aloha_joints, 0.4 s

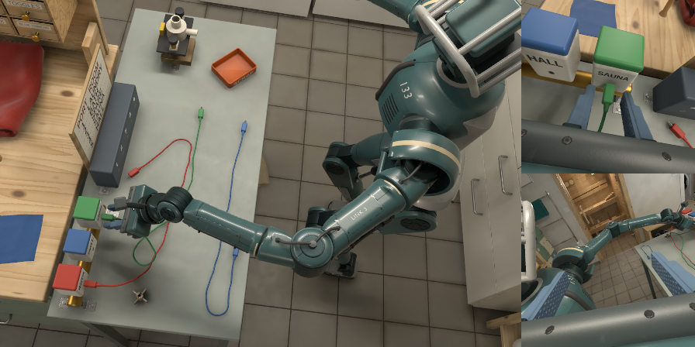R joints 66 31 -9 119 -58 79 5, 303 -81 1304, -14 98 -17, 98 11 -17, 110. L joints 88 60 -94 66 -112 38 31, 677 508 979, 75 16 -64, 21 -98 -1, 35. Torso joints 374. Base. Camera 319 807 2098, 5 -43 -90, -95 -31 9
[1.535, 1.043, -1.637, 1.155, -1.956, 0.671, 0.534, 0.32, 1.150, 0.534, -0.154, 2.073, -1.010, 1.378, 0.085, 1.00, 0.374, 0.000, 0.000, 0.000]

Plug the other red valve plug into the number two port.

[1.547, 1.074, -1.636, 1.211, -1.979, 0.693, 0.563, 0.33, 1.150, 0.535, -0.154, 2.074, -1.010, 1.378, 0.086, 1.00, 0.374, 0.000, 0.000, 0.000]
